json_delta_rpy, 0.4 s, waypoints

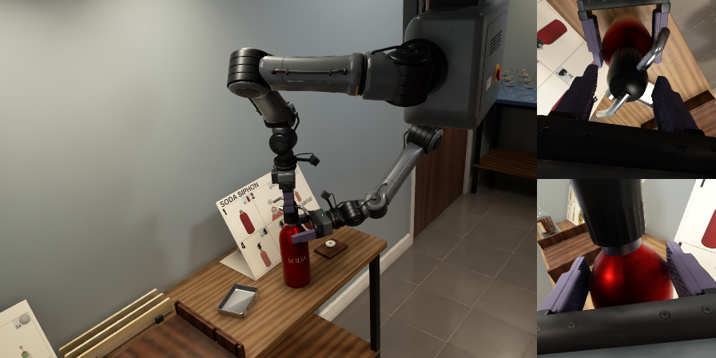R 422 175 979, 69 72 -8, 72 -69 0, 87. L 422 172 1079, 0 0 -100, -52 86 0, 63. Base. Camera -288 1211 1768, 54 -72 -43, -82 -56 -11

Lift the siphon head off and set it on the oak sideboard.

{"right": {"position": {"x": 0.1, "y": -0.5, "z": -1.0}, "rotation": {"roll": -0.1, "pitch": 0.2, "yaw": -0.1}, "grip": 0.82}, "left": {"position": {"x": 0.2, "y": 0.6, "z": -42.8}, "rotation": {"roll": 0.1, "pitch": 0.1, "yaw": -7.1}}, "base": {"forward": 0.0, "left": -0.1, "turn_left": 0.0}}
